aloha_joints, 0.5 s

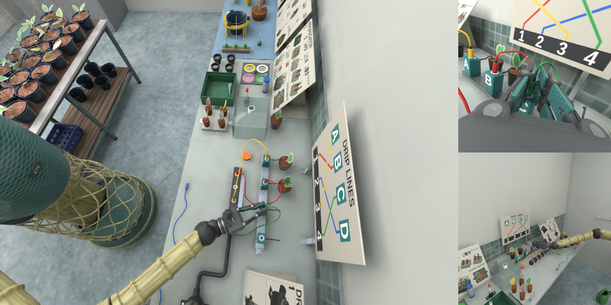R joints 76 34 84 79 -44 25 128, 1053 -61 112, 89 46 0, 46 -89 -1, 11. Torso joints 607. Base. Camera 990 -211 913, -9 43 -90, 99 8 -6
[1.331, 0.591, 1.473, 1.384, -0.773, 0.428, 2.243, 0.10, 0.607, 0.000, 0.000, 0.000]

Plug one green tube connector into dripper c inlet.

[1.311, 0.585, 1.481, 1.371, -0.805, 0.428, 2.254, 0.00, 0.606, 0.000, 0.000, 0.000]
